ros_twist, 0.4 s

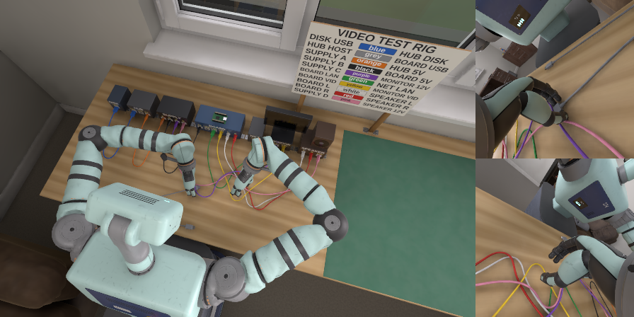R 434 -187 852, 0 0 -100, -84 53 0, 30, tips 13 18 104, 20 60 105, 6 61 105. L 407 13 772, 0 0 -100, 88 48 0, 22, tips 14 -23 105, 20 -57 105, 5 -57 105. Base. Camera 174 -251 1792, 36 11 -93, 26 -96 -1

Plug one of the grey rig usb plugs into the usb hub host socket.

right_twist: {linear: {x: 0.000, y: 0.000, z: 0.000}, angular: {x: 0.00, y: 0.00, z: 0.00}}
right_gripper: {position: 0.030}
right_thumb: {thumb_x: 0.000, thumb_y: 0.000, thumb_z: 0.000}
right_index: {index_x: 0.000, index_y: 0.000, index_z: 0.000}
right_middle: {middle_x: 0.000, middle_y: 0.000, middle_z: 0.000}
left_twist: {linear: {x: 0.003, y: -0.005, z: 0.000}, angular: {x: 0.00, y: 0.00, z: 0.00}}
left_gripper: {position: 0.024}
left_thumb: {thumb_x: -0.005, thumb_y: 0.002, thumb_z: 0.000}
left_index: {index_x: 0.000, index_y: 0.000, index_z: 0.000}
left_middle: {middle_x: 0.000, middle_y: 0.000, middle_z: 0.000}
cmd_vel: {linear: {x: 0.000, y: 0.000}, angular: {z: 0.000}}
